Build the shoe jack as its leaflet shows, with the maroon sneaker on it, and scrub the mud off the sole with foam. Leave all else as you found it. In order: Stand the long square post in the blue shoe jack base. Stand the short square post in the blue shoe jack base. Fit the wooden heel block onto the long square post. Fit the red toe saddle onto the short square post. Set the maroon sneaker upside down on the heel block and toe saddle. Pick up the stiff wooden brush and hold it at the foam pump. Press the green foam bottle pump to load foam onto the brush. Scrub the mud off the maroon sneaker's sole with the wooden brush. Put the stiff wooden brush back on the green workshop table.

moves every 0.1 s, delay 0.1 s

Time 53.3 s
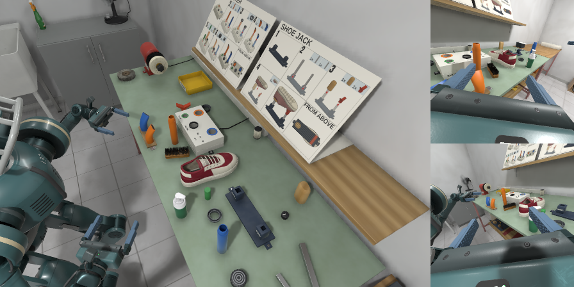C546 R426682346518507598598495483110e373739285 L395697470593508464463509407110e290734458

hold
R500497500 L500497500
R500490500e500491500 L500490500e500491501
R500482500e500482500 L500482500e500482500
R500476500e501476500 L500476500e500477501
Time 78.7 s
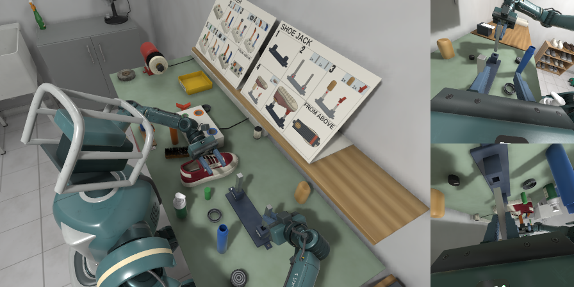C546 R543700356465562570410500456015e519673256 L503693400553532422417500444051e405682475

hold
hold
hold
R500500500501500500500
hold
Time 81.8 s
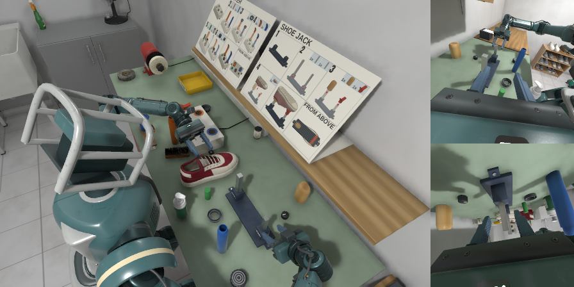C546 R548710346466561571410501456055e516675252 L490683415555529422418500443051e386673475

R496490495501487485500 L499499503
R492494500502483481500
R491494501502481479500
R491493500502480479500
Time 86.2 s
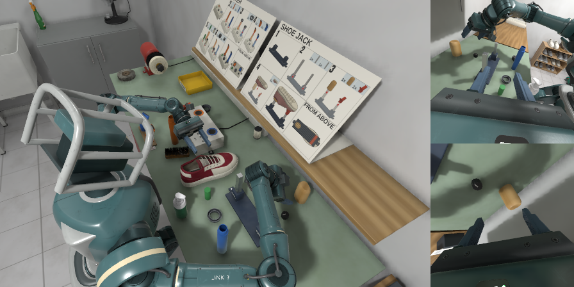C546 R571703384567573517495481598084e532662302 L489682417554531422418500443051e386672475

R521521523488489491500
R514515516492493494500
R508510510495496497500
R504505504498498499500
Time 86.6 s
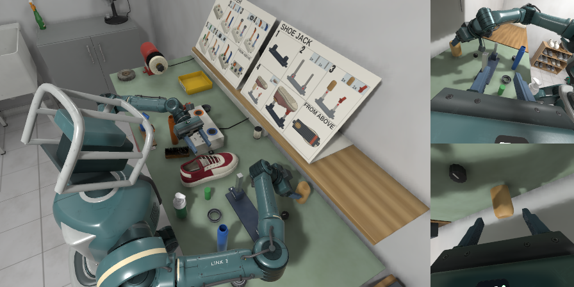C546 R579710393572567515481499598084e531664311 L489682417554531422418500443051e386672475

hold
hold
hold
hold
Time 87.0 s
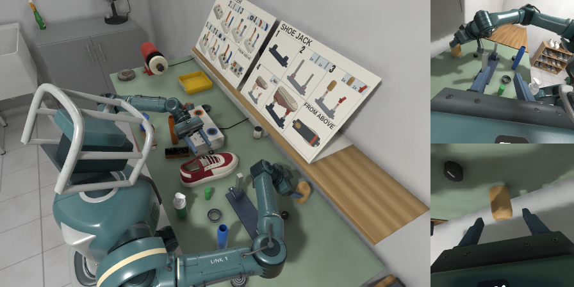C546 R579711393573567515479500598084e531664311 L489682417554531422418500443051e386672475

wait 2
R504503501
R509506502
R516511502
R521515503
R523518504
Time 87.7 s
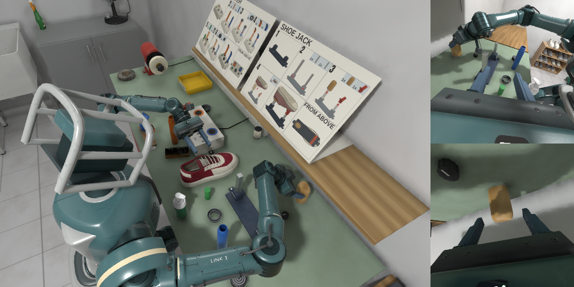C546 R584714394572567515479500598084e531667313 L489682417554531422418500443051e386672475

R522519504
R518516503
R513512502
R509509502
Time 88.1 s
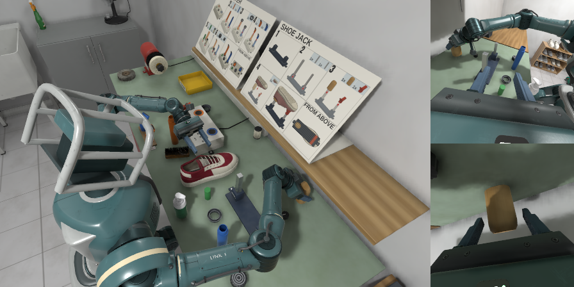C546 R593721395572567515479501598084e529670318 L489682417554531422418500443051e386672475

R507506502500500500460
R503503501500500500460
R501501501500500500460
R500500500500500500460
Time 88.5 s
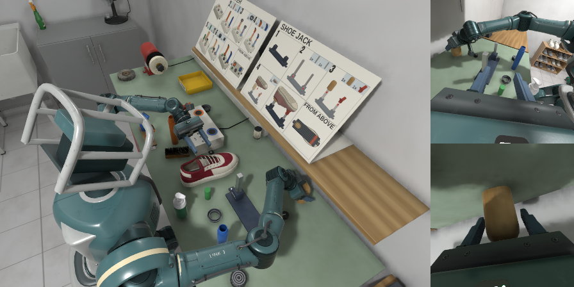C546 R595724396572567515479501598067e529671319 L489682417554531422418500443051e386672475

R500500500500500500460
R500500500500500500490
R500500499500500500490
R500500499500500500490
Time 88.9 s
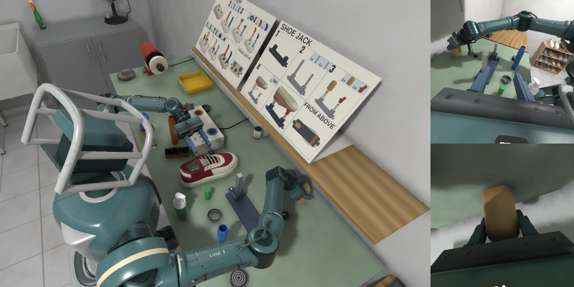C546 R595724396572567515479501598057e529671319 L489682417554531422418500443051e386672475

hold
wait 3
R500494500
R499487499501500499500
R495478493501500497500
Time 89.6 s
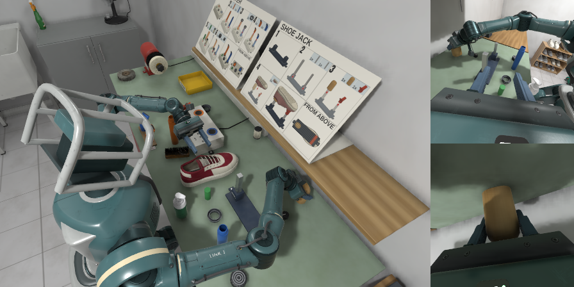C546 R595722396573567515479501598057e529670318 L489682417554531422418500443051e386672475

R489474486501499495500
R477470478501498492500
R466467475502497490500
R459463480502497491500
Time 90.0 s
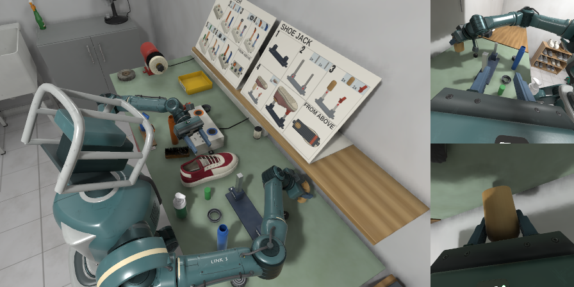C546 R588711389578560518477501597057e532664304 L489682417554531422418500443051e386672475

R457460488501497493500
R456458497500496496500
R455459503499496498500
R453460508499496500500
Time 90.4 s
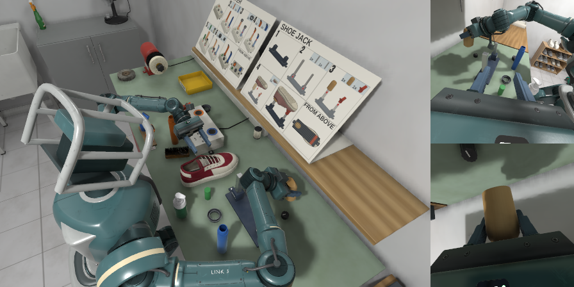C546 R570695385582553523472501596057e532656299 L489682417554531422418500443051e386672475

R451463512498495502500
R450466515498494504500
R448471517498494506500
R447478519498494507500
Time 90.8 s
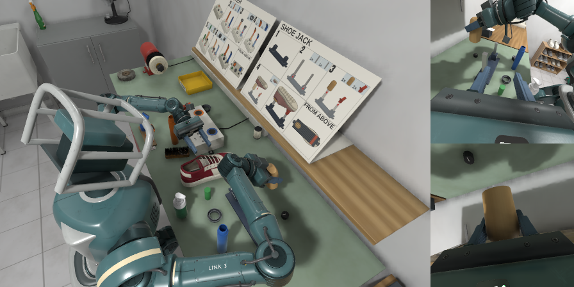C546 R552682390579556527466502594057e531649303 L489682417554531422418500443051e386672475

R448486519497494508500
R458498515498495508500
R470508511499496507500
R485514506
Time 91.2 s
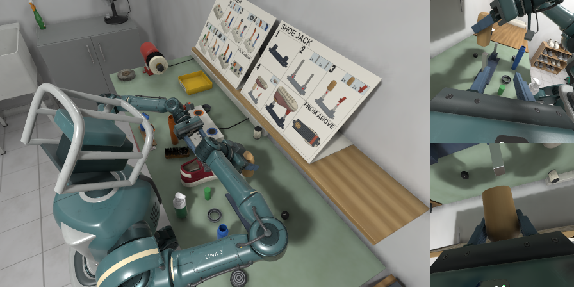C546 R530676398569565531458500591057e528644315 L489682417554531422418500443051e386672475

R495514502
R499510500
hold
hold
